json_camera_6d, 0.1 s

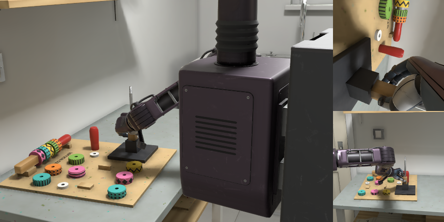R -113 74 1349, 26 31 91, -95 -7 29, 18, tips 10 24 104, 21 54 106, 6 54 105, -9 36 47, -19 35 43. Base. Camera 541, -2 -96 -29
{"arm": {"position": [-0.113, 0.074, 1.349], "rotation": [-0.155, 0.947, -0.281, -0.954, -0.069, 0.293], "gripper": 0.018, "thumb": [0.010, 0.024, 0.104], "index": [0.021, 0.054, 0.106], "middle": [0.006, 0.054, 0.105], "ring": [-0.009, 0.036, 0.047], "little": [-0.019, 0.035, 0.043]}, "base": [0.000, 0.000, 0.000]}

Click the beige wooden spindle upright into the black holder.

{"arm": {"position": [-0.113, 0.069, 1.349], "rotation": [-0.156, 0.948, -0.279, -0.954, -0.071, 0.293], "gripper": 0.002, "thumb": [0.015, 0.061, 0.085], "index": [0.017, 0.033, 0.098], "middle": [0.005, 0.034, 0.095], "ring": [-0.009, 0.036, 0.048], "little": [-0.018, 0.035, 0.042]}, "base": [0.000, 0.000, 0.000]}
